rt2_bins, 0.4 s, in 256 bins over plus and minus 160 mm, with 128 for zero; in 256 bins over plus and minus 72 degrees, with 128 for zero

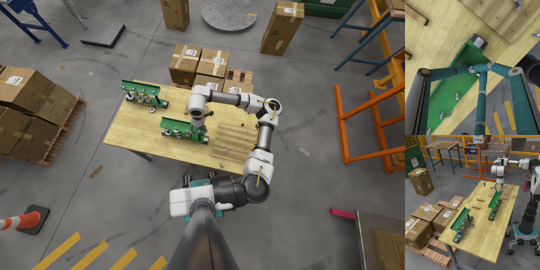R 401 -30 186, 0 0 -100, -97 25 0, 21, tips 0 -15 199, 13 1 197, 15 16 192. Base. Camera 42 -9 1045, 36 -5 -93, -13 -99 0

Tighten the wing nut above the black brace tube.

0 129 126 128 128 128 69 239 128 124 129 132 131 129 123 131 129 128 128 128
